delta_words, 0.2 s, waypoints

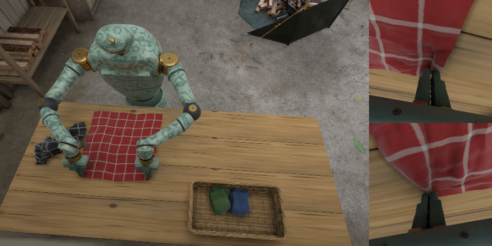R -528 1096 290, -3 92 -39, 100 0 -5, 2. L -176 1096 279, -2 92 -40, 100 0 -6, 4. Base. Camera 1900, 1 88 48, 100 -1 0

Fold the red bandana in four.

R up 18 away 4 tipnear 1 close 1 L right 1 up 18 away 4 tipnear 1 close 4 B500500500
